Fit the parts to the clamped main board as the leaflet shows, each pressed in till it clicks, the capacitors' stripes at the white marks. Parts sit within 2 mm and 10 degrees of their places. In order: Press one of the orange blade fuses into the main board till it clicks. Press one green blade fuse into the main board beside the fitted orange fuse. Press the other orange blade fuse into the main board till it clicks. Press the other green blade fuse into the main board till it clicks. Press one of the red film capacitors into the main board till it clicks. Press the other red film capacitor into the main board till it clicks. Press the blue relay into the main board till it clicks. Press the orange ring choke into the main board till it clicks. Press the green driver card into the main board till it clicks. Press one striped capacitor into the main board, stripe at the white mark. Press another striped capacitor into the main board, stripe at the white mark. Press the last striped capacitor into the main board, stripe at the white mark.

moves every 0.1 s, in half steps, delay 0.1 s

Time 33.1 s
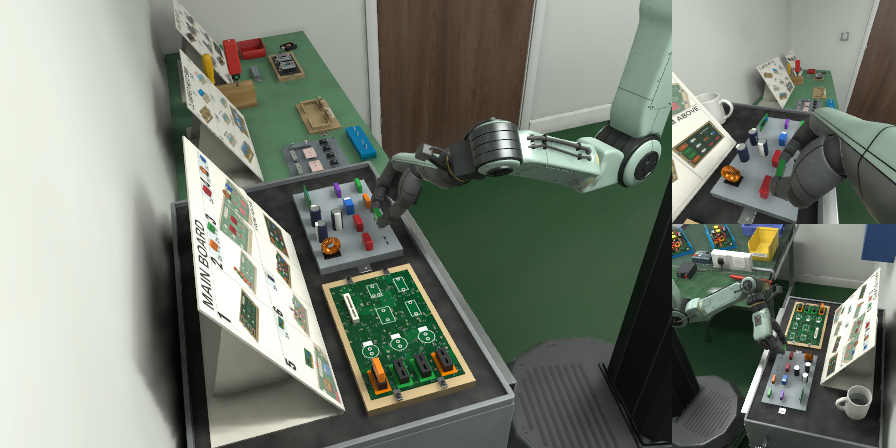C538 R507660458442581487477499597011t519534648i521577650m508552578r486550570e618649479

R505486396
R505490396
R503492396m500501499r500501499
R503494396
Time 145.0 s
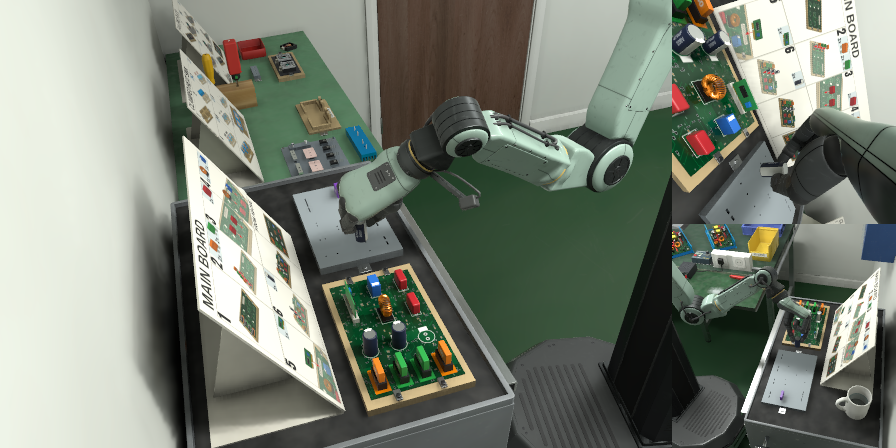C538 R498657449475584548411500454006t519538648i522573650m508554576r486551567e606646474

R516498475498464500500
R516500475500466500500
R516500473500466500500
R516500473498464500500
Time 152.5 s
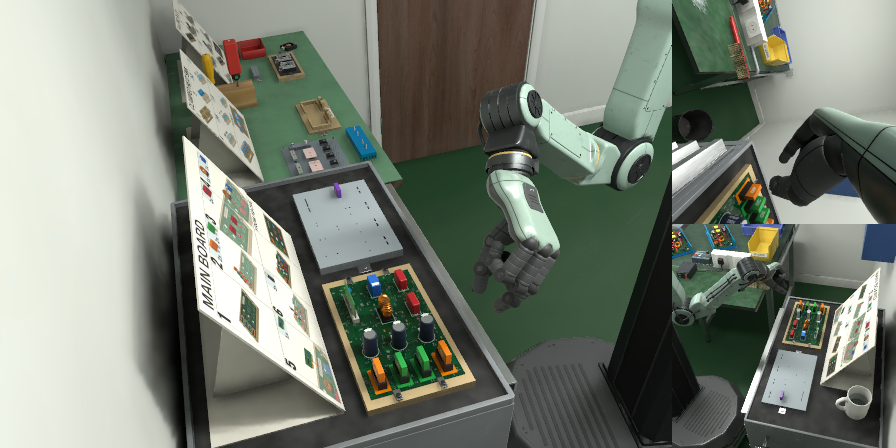C538 R546649396446579472542497409011t519535649i521578650m508552589r487548579e618649478

R554498483497530506500
R548506484497526506500
R531512491498518504500
R514514497498508502500
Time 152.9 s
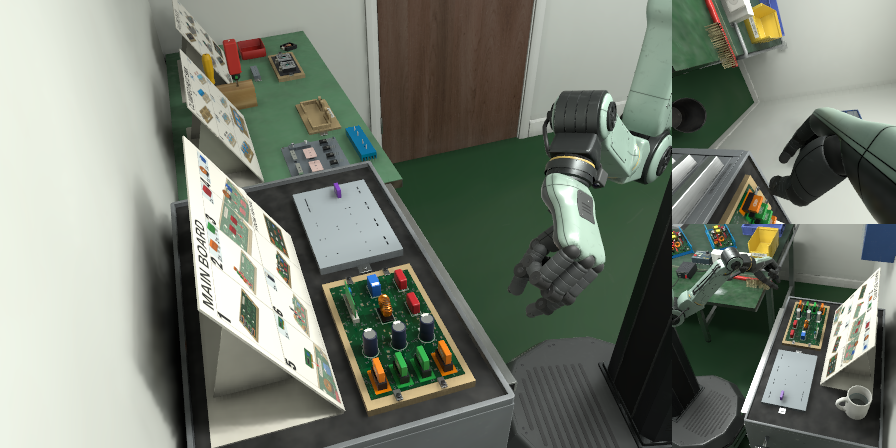C538 R555649393438577483523497403011t519535649i521578650m508552589r487548579e628651484

R504510498
hold
hold
R502502500
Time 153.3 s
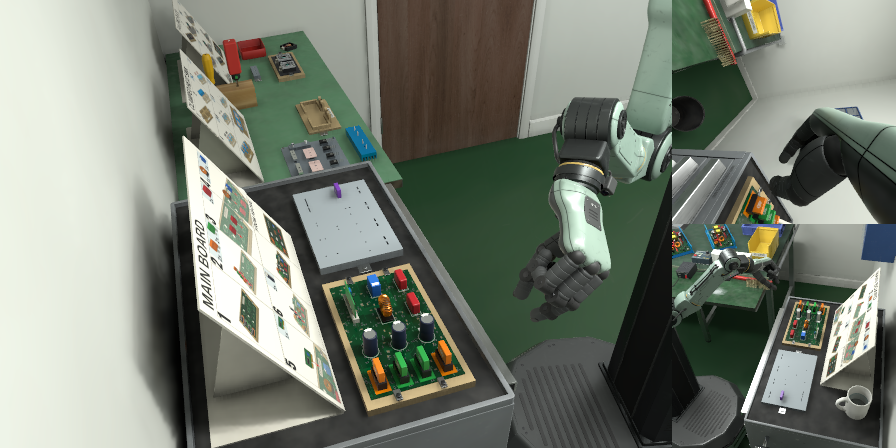C538 R556650393438576483522497403011t519535649i521578650m508552589r487548579e630651485

hold
R500500500
hold
hold
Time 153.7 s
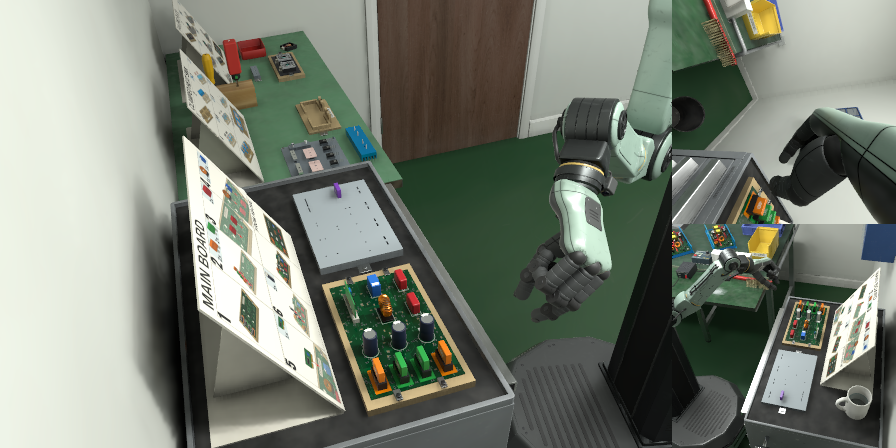C538 R556651393438576483522497403011t519535649i521578650m508552589r487548579e630651485

hold
hold
hold
hold
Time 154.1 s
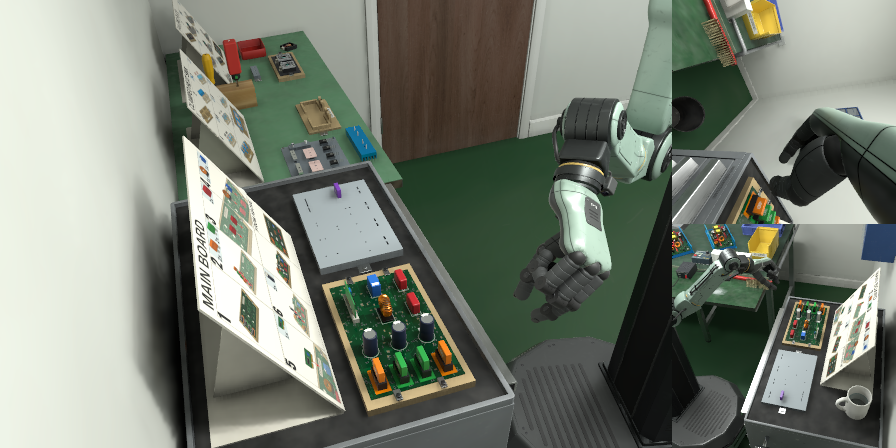C538 R556651393438576483522497403011t519535649i521578650m508552589r487548579e630651485

hold
hold
hold
hold
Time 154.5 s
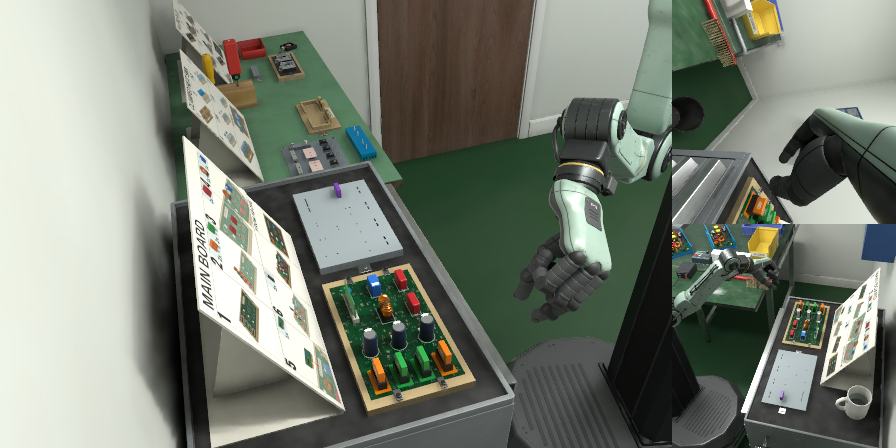C538 R556651393438576483522497403011t519535649i521578650m508552589r487548579e630651485

done
